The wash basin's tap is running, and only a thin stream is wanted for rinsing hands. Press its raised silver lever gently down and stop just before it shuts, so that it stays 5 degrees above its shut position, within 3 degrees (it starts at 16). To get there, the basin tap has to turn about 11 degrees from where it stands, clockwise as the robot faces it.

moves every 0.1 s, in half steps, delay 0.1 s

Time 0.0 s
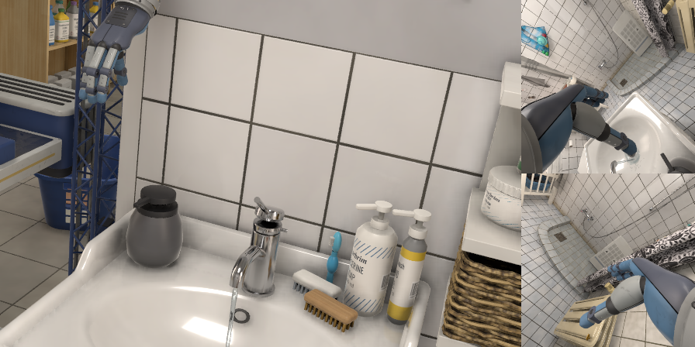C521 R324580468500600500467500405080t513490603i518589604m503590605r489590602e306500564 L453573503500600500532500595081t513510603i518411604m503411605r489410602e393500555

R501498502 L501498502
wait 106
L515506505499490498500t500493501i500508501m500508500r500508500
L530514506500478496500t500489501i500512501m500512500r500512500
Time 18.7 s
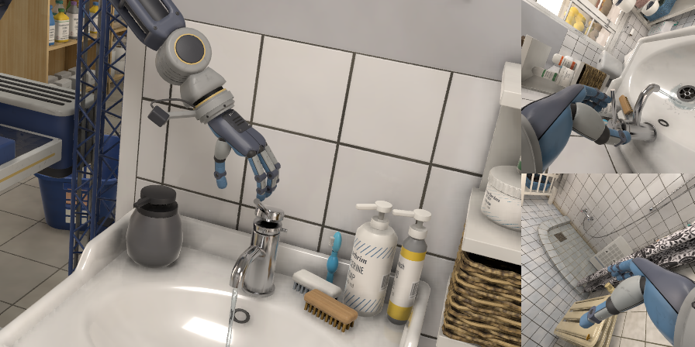C521 R324580468500600500467500405080t513490603i518589604m503590605r489590602e306500564 L506606503516599507416510553059t513496604i517425606m503425605r490424602e417514537

L496508495
L496508495
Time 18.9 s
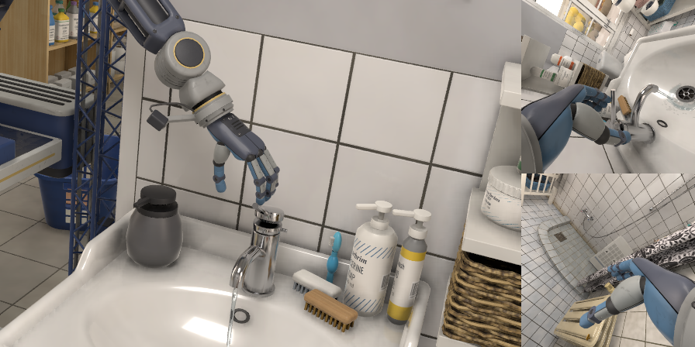C521 R324580468500600500467500405080t513490603i518589604m503590605r489590602e306500564 L506608502516599507416510553060t513497604i517424606m503425605r490424602e418514537

L497508497498500501500i501501499
L499506498
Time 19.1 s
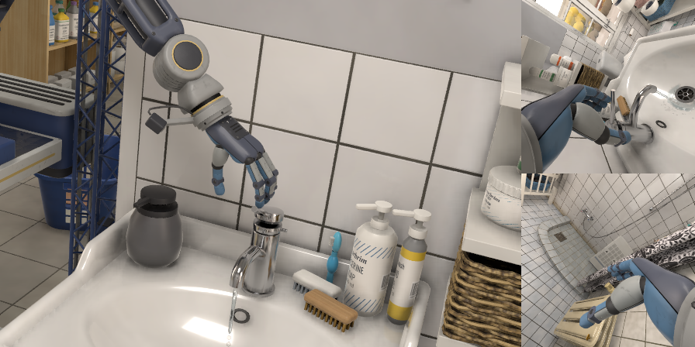C521 R324580468500600500467500405080t513490603i518589604m503590605r489590602e306500564 L506609501516599507416510553060t513497604i517423606m503425605r490424602e418515537

L500504500
hold
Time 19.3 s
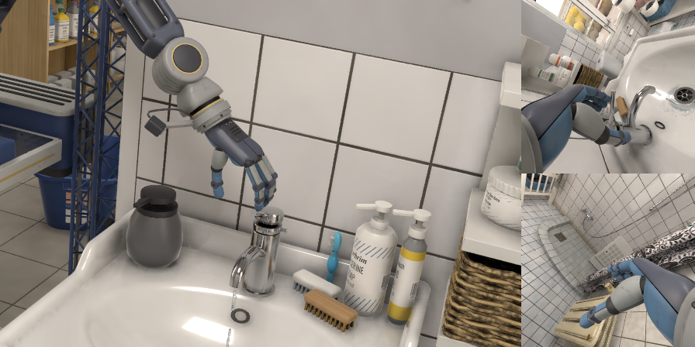C521 R324580468500600500467500405080t513490603i518589604m503590605r489590602e306500564 L506609501516599506416510553060t513497604i518423605m503425605r490424602e419515538

hold
Li501502501
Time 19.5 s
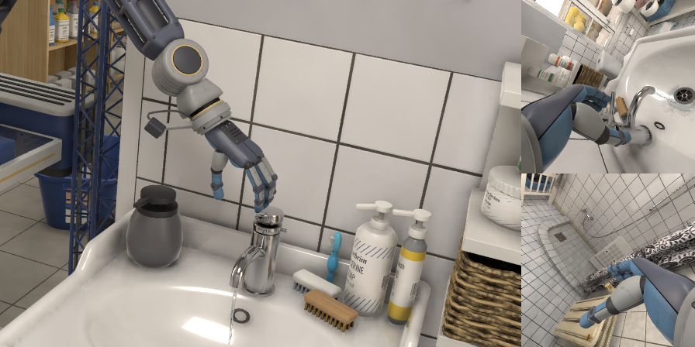C521 R324580468500600500467500405080t513490603i518589604m503590605r489590602e306500564 L506610500516599506416510553060t513497604i518424604m503425605r490424602e420515538

hold
L499498503
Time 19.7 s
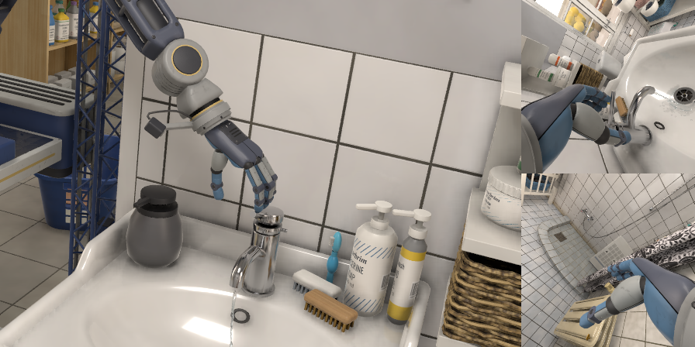C521 R324580468500600500467500405080t513490603i518589604m503590605r489590602e306500564 L506610500516599506416510553060t513497604i518424605m503425605r490424602e420515538

hold
hold
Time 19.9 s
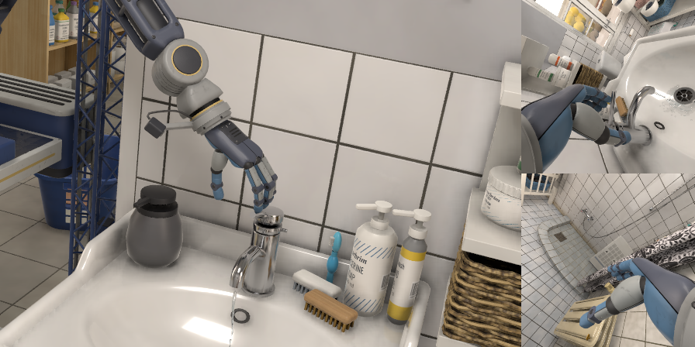C521 R324580468500600500467500405080t513490603i518589604m503590605r489590602e306500564 L506610500516599506416510553060t513497604i518424605m503425605r490424602e420515538

L501490508i500502500
L501480515
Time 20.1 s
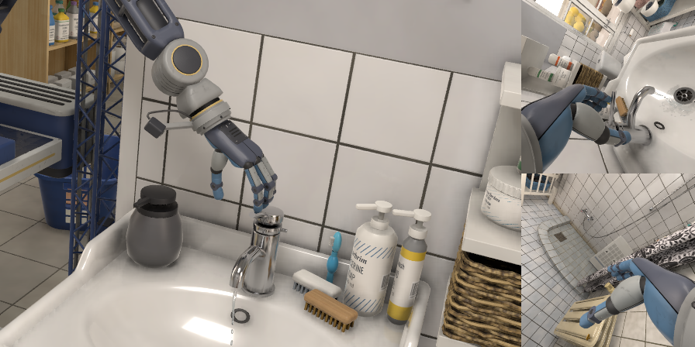C521 R324580468500600500467500405080t513490603i518589604m503590605r489590602e306500564 L506610500516599506416510553060t513497604i518424605m503425605r490424602e420515538

L501464525499496498500i499500500
L493452533496494495500
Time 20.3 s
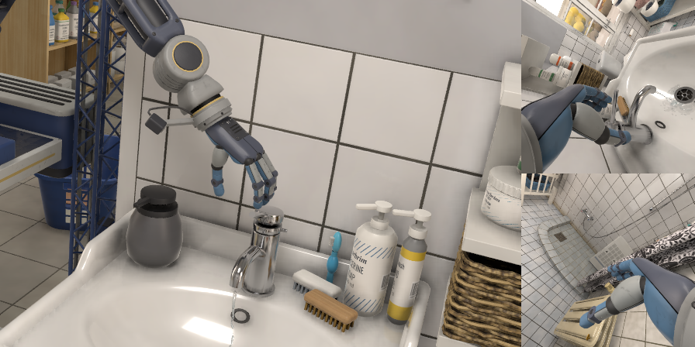C521 R324580468500600500467500405080t513490603i518589604m503590605r489590602e306500564 L506608502515599506416510553059t513497604i518426605m503425605r490424602e418514538

L477438530495496493500
R500498504 L462430523493500494500i500499500
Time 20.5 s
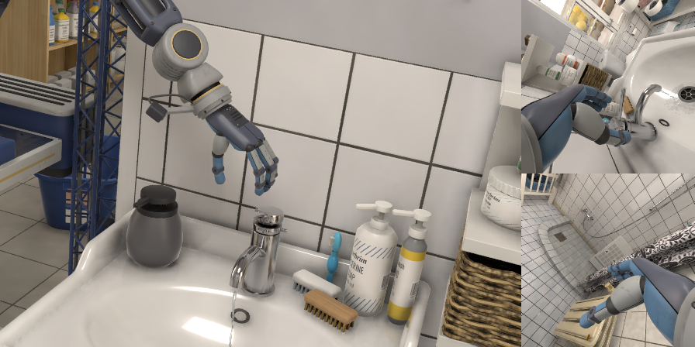C521 R324580468500600500467500405080t513490603i518589604m503590605r489590602e306500564 L505603505517598505415512551059t513497604i518425605m503425605r490424602e415512539

L446430510492504495500
L439434502492506495500
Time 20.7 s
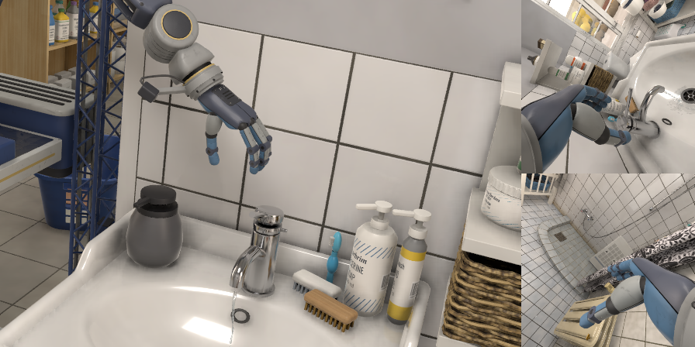C521 R324580468500600500467500405080t513490603i518589604m503590605r489590602e306500564 L501595507519598503415515550059t513497604i517425605m503425605r490424602e408507543

R499498503 L445448495494506496500
L459464494495506498500
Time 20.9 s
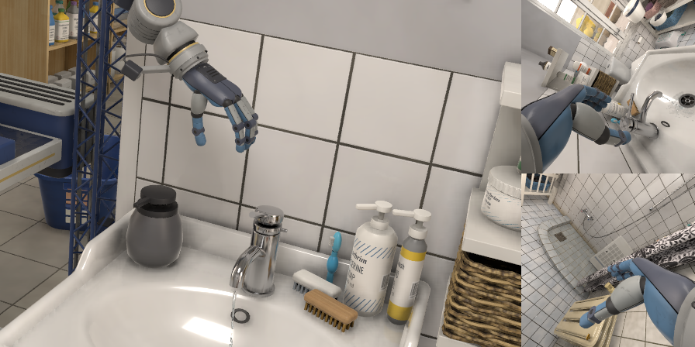C521 R324580468500600500467500405080t513490603i518589604m503590605r489590602e306500564 L495588506522598499416519551060t513497604i518424605m503425605r490424602e401503548

L478482498
hold
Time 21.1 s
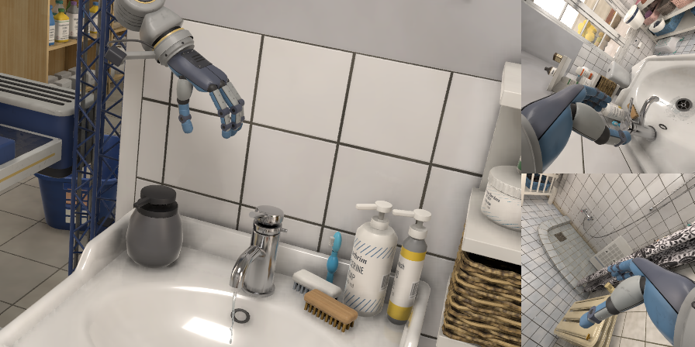C521 R324580468500600500467500405080t513490603i518589604m503590605r489590602e306500564 L490584505523597497418521553060t513497604i518424605m503425605r490424602e396502550

hold
hold
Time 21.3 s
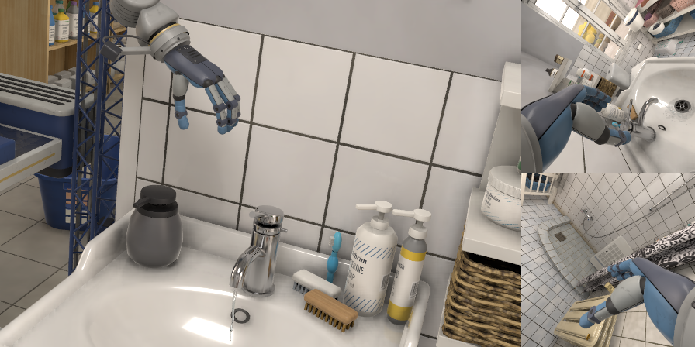C521 R324580468500600500467500405080t513490603i518589604m503590605r489590602e306500564 L489583505523597497418521553060t513497604i518424605m503425605r490424602e395501550

hold
hold
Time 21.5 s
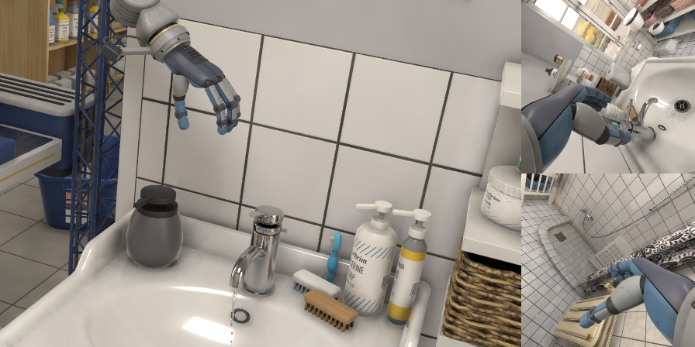C521 R324580468500600500467500405080t513490603i518589604m503590605r489590602e306500564 L489584505523597497418521553060t513497604i518424605m503425605r490424602e395501550

hold
hold
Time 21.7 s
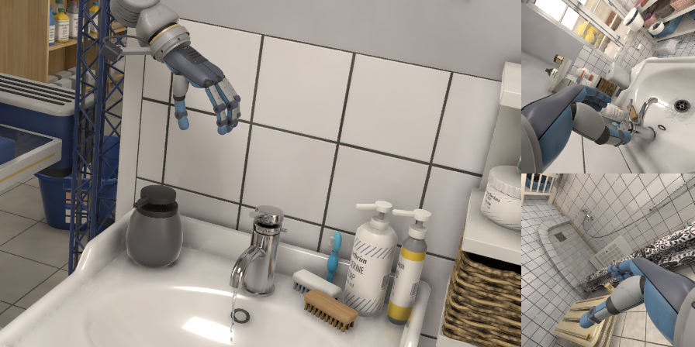C521 R324580468500600500467500405080t513490603i518589604m503590605r489590602e306500564 L489584505523597497418521553060t513497604i518424605m503425605r490424602e395501550

hold
hold
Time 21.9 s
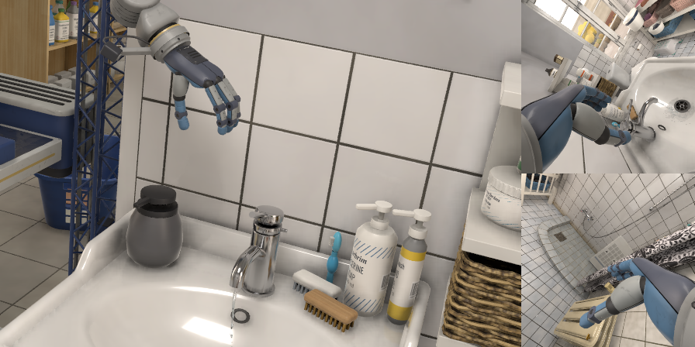C521 R324580468500600500467500405080t513490603i518589604m503590605r489590602e306500564 L489584505523597497418521553060t513497604i518424605m503425605r490424602e395501550

hold
hold
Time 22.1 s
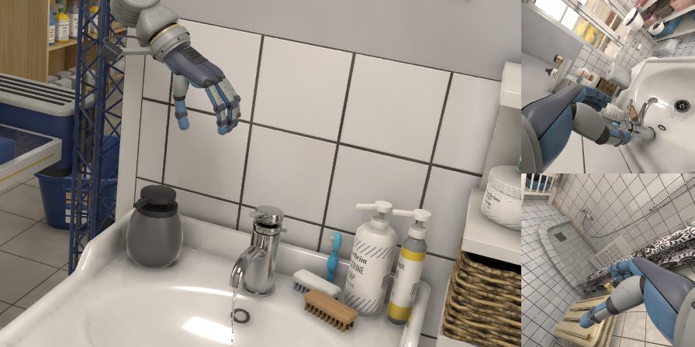C521 R324580468500600500467500405080t513490603i518589604m503590605r489590602e306500564 L489584505523597497418521553060t513497604i518424605m503425605r490424602e395501550

hold
hold
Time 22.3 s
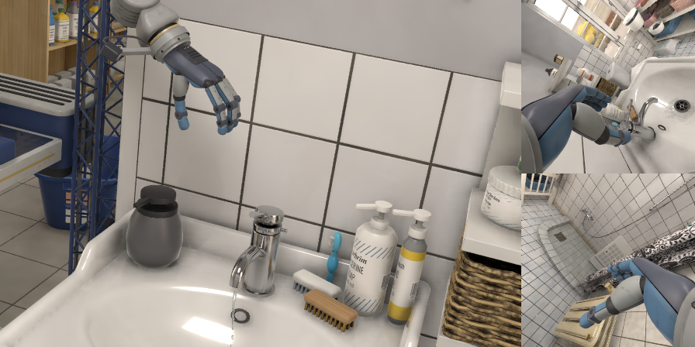C521 R324580468500600500467500405080t513490603i518589604m503590605r489590602e306500564 L489584505523597497418521553060t513497604i518424605m503425605r490424602e395501550

hold
hold
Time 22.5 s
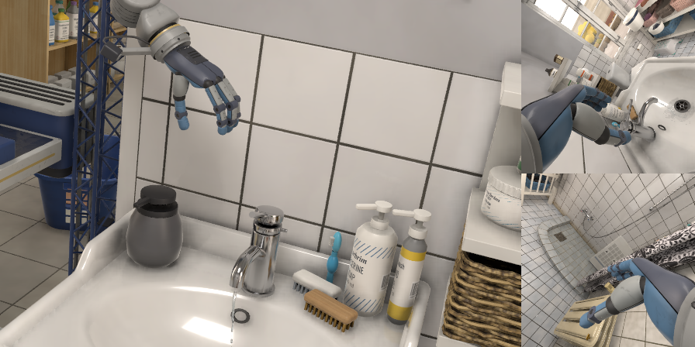C521 R324580468500600500467500405080t513490603i518589604m503590605r489590602e306500564 L489584505523597497418521553060t513497604i518424605m503425605r490424602e395501550

hold
hold
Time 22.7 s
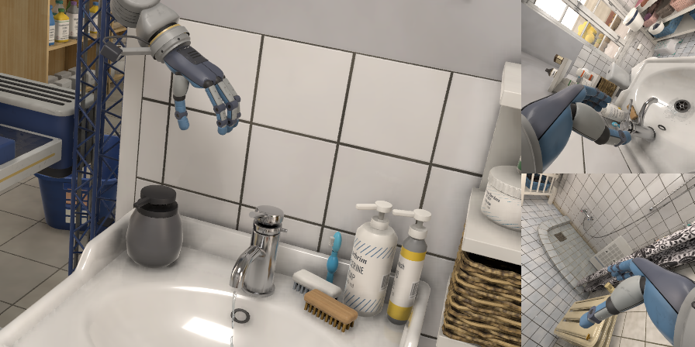C521 R324580468500600500467500405080t513490603i518589604m503590605r489590602e306500564 L489584505523597497418521553060t513497604i518424605m503425605r490424602e395501550

hold
hold
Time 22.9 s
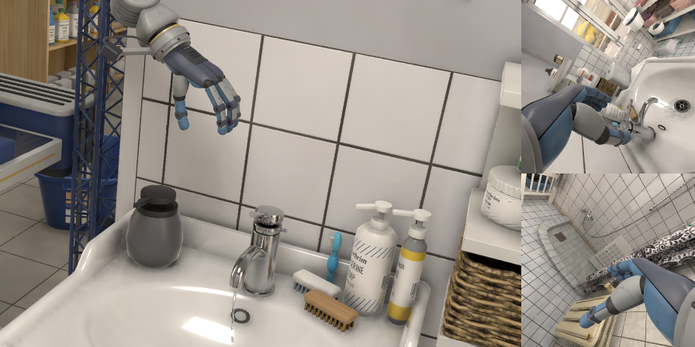C521 R324580468500600500467500405080t513490603i518589604m503590605r489590602e306500564 L489584505523597497418521553060t513497604i518424605m503425605r490424602e395501550

hold
hold
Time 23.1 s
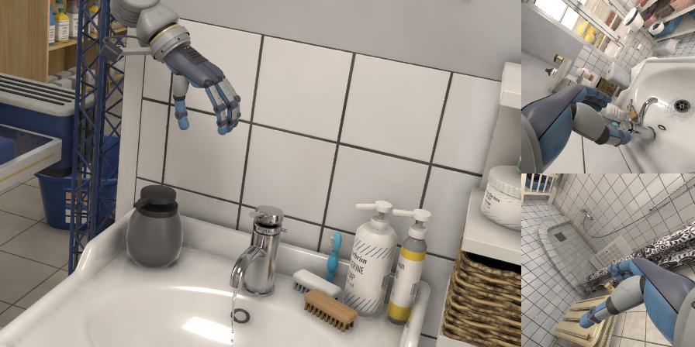C521 R324580468500600500467500405080t513490603i518589604m503590605r489590602e306500564 L489584505523597497418521553060t513497604i518424605m503425605r490424602e395501550

hold
hold
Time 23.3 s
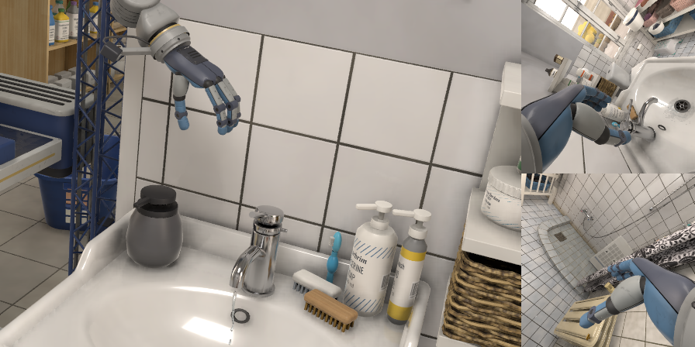C521 R324580468500600500467500405080t513490603i518589604m503590605r489590602e306500564 L489584505523597497418521553060t513497604i518424605m503425605r490424602e395501550

hold
hold
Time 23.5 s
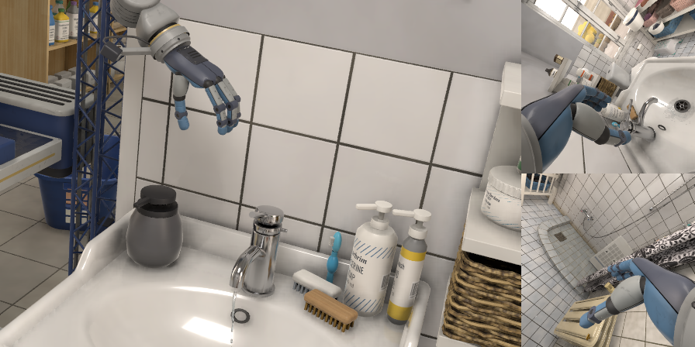C521 R324580468500600500467500405080t513490603i518589604m503590605r489590602e306500564 L489584505523597497418521553060t513497604i518424605m503425605r490424602e395501550

hold
hold
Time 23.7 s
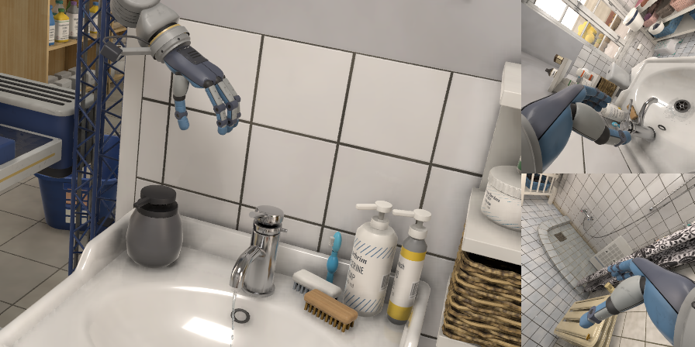C521 R324580468500600500467500405080t513490603i518589604m503590605r489590602e306500564 L489584505523597497418521553060t513497604i518424605m503425605r490424602e395501550

hold
hold
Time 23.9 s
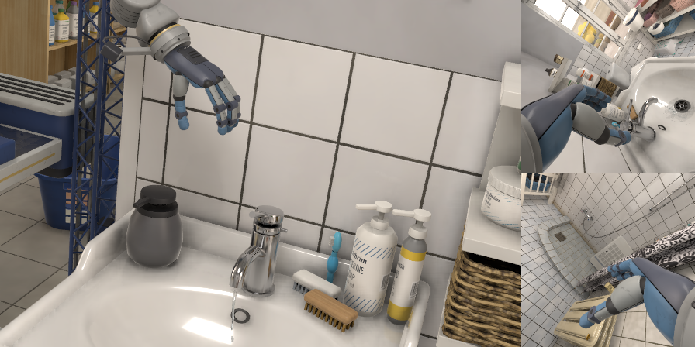C521 R324580468500600500467500405080t513490603i518589604m503590605r489590602e306500564 L489584505523597497418521553060t513497604i518424605m503425605r490424602e395501550

hold
hold
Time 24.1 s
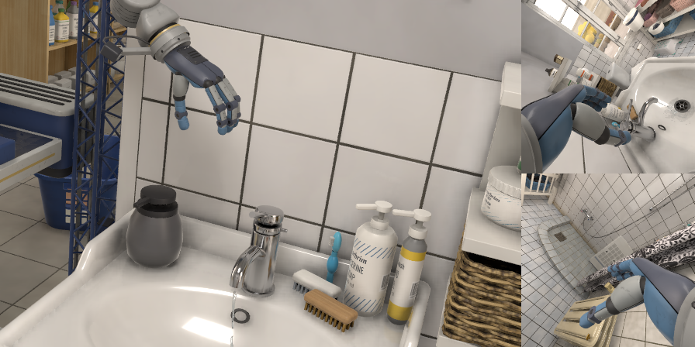C521 R324580468500600500467500405080t513490603i518589604m503590605r489590602e306500564 L489584505523597497418521553060t513497604i518424605m503425605r490424602e395501550

hold
hold
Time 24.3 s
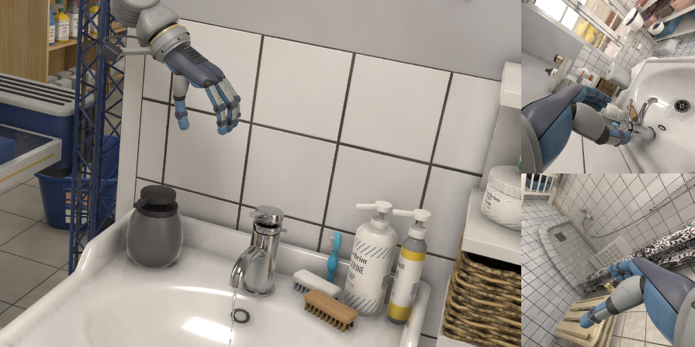C521 R324580468500600500467500405080t513490603i518589604m503590605r489590602e306500564 L489584505523597497418521553060t513497604i518424605m503425605r490424602e395501550

hold
hold
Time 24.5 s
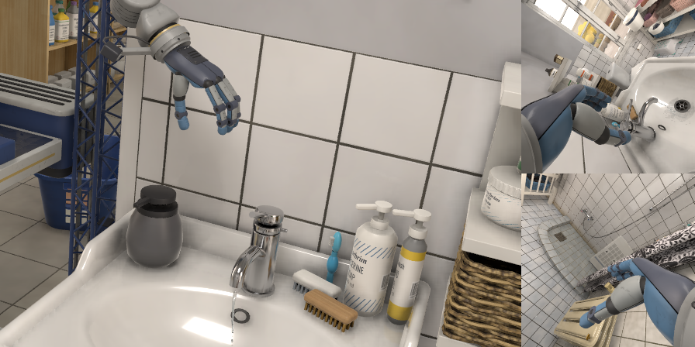C521 R324580468500600500467500405080t513490603i518589604m503590605r489590602e306500564 L489584505523597497418521553060t513497604i518424605m503425605r490424602e395501550

hold
hold
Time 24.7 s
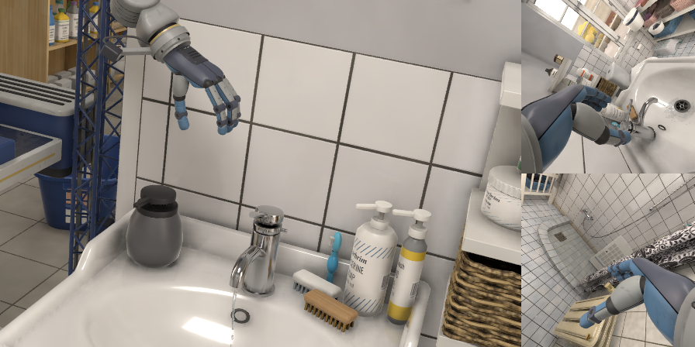C521 R324580468500600500467500405080t513490603i518589604m503590605r489590602e306500564 L489584505523597497418521553060t513497604i518424605m503425605r490424602e395501550

hold
hold
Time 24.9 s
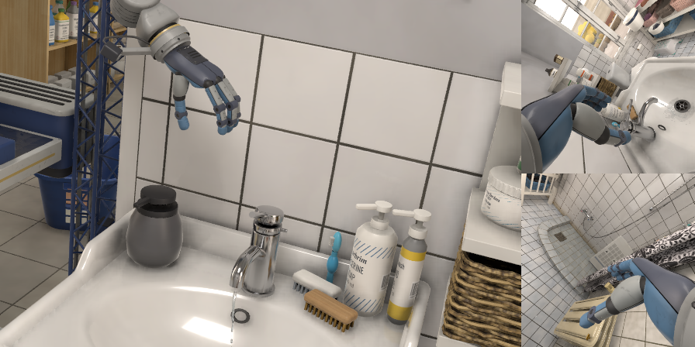C521 R324580468500600500467500405080t513490603i518589604m503590605r489590602e306500564 L489584505523597497418521553060t513497604i518424605m503425605r490424602e395501550

hold
hold
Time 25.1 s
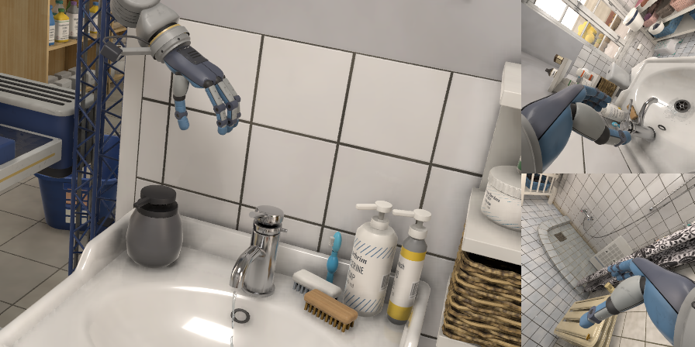C521 R324580468500600500467500405080t513490603i518589604m503590605r489590602e306500564 L489584505523597497418521553060t513497604i518424605m503425605r490424602e395501550

hold
hold
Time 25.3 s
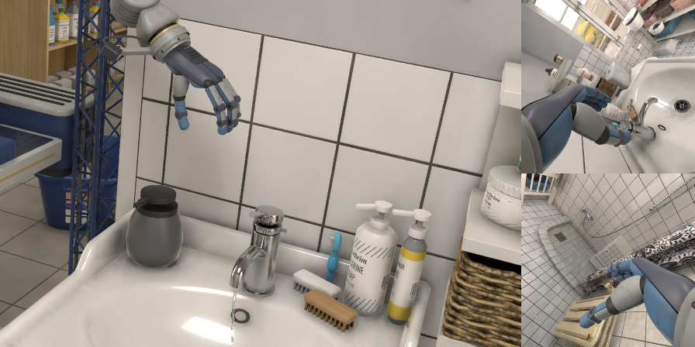C521 R324580468500600500467500405080t513490603i518589604m503590605r489590602e306500564 L489584505523597497418521553060t513497604i518424605m503425605r490424602e395501550

hold
hold
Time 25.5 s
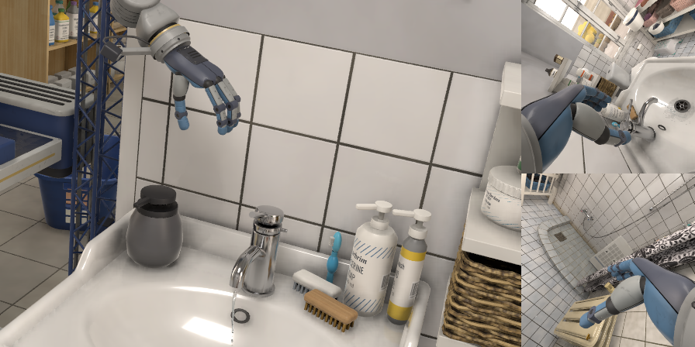C521 R324580468500600500467500405080t513490603i518589604m503590605r489590602e306500564 L489584505523597497418521553060t513497604i518424605m503425605r490424602e395501550

hold
hold
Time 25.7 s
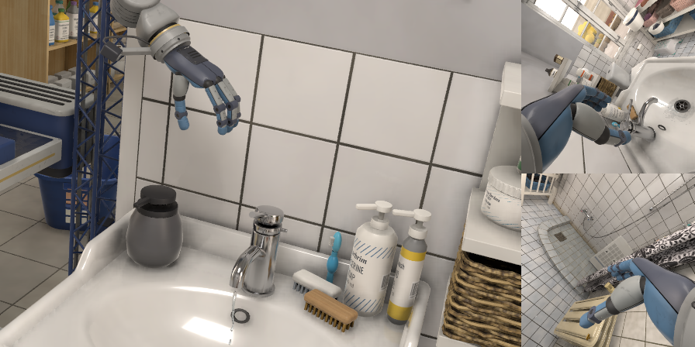C521 R324580468500600500467500405080t513490603i518589604m503590605r489590602e306500564 L489584505523597497418521553060t513497604i518424605m503425605r490424602e395501550

hold
hold
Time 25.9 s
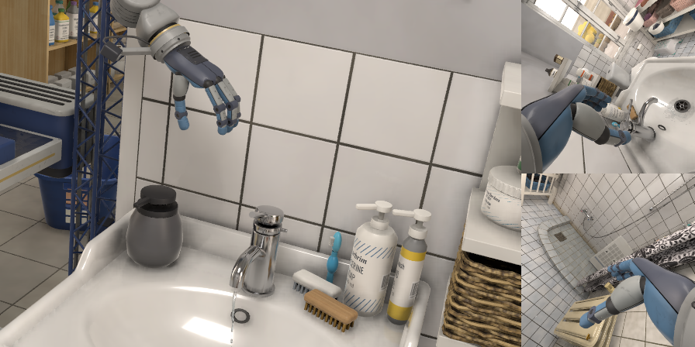C521 R324580468500600500467500405080t513490603i518589604m503590605r489590602e306500564 L489584505523597497418521553060t513497604i518424605m503425605r490424602e395501550

hold
hold
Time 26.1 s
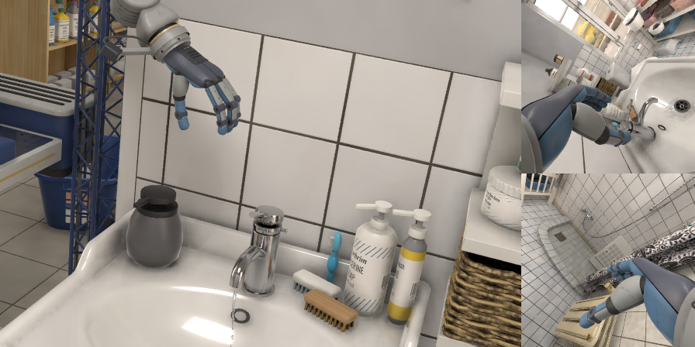C521 R324580468500600500467500405080t513490603i518589604m503590605r489590602e306500564 L489584505523597497418521553060t513497604i518424605m503425605r490424602e395501550

hold
hold
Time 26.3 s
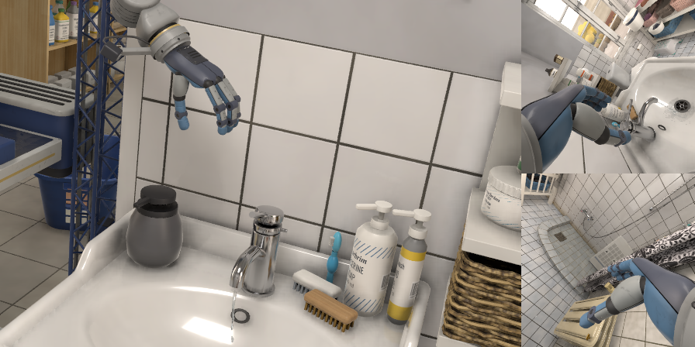C521 R324580468500600500467500405080t513490603i518589604m503590605r489590602e306500564 L489584505523597497418521553060t513497604i518424605m503425605r490424602e395501550

hold
hold
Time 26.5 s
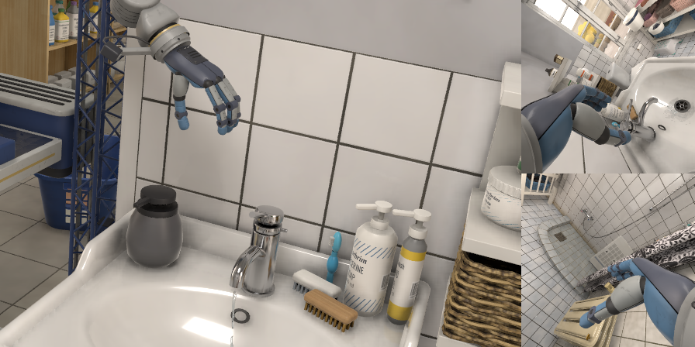C521 R324580468500600500467500405080t513490603i518589604m503590605r489590602e306500564 L489584505523597497418521553060t513497604i518424605m503425605r490424602e395501550

hold
hold
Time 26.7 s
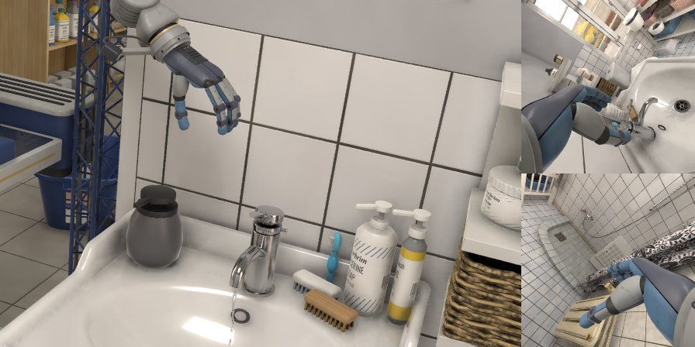C521 R324580468500600500467500405080t513490603i518589604m503590605r489590602e306500564 L489584505523597497418521553060t513497604i518424605m503425605r490424602e395501550

hold
hold
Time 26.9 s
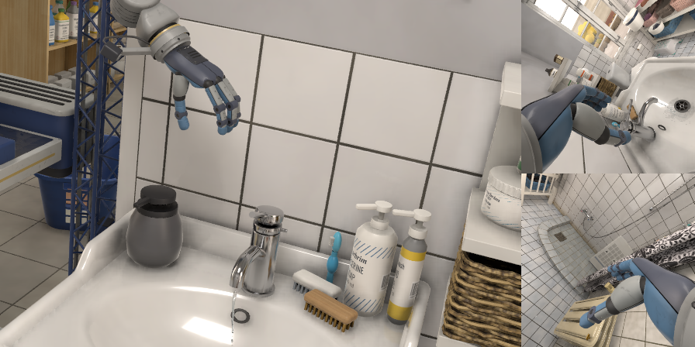C521 R324580468500600500467500405080t513490603i518589604m503590605r489590602e306500564 L489584505523597497418521553060t513497604i518424605m503425605r490424602e395501550

hold
hold
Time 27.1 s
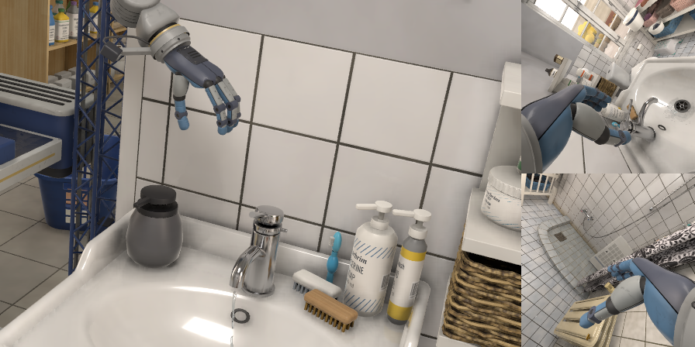C521 R324580468500600500467500405080t513490603i518589604m503590605r489590602e306500564 L489584505523597497418521553060t513497604i518424605m503425605r490424602e395501550

done
